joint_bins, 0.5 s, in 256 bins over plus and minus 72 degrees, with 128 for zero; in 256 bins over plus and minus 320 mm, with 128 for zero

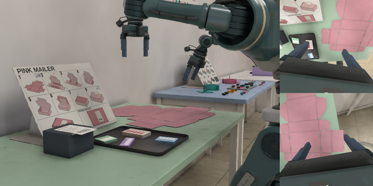R joints 89 44 -97 92 78 -62 33, 574 -191 172, 36 16 -92, 32 -95 -4, 110. L joints 103 38 -92 80 99 -98 43, 532 218 306, 0 0 -100, 0 -100 0, 110. Torso joints 415. Base. Camera -504 1108 326, 74 -66 -14, -66 -75 -1

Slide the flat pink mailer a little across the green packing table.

131 123 125 122 141 107 135 255 127 128 128 128 128 129 128 255 130 128 128 128
